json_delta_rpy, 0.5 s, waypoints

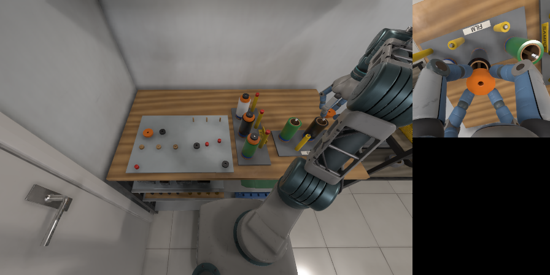R 504 -328 199, 0 1 -100, 86 50 0, 44, tips 0 -33 157, 32 0 157, 0 30 157, -31 0 157. Base. Head 2 55. Camera 12 165 686, 57 2 -82, 3 -100 0

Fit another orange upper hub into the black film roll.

{"arm": {"position": {"x": -0.4, "y": -3.4, "z": -2.4}, "rotation": {"roll": -0.2, "pitch": -0.1, "yaw": 0.0}, "grip": 0.18, "thumb": {"thumb_x": 0.0, "thumb_y": 11.7, "thumb_z": -4.2}, "index": {"index_x": -18.4, "index_y": 0.0, "index_z": -7.5}, "middle": {"middle_x": 0.0, "middle_y": -19.3, "middle_z": -8.5}, "ring": {"ring_x": 17.4, "ring_y": 0.0, "ring_z": -7.3}}, "base": {"forward": -0.2, "left": 0.0, "turn_left": 0.0}}
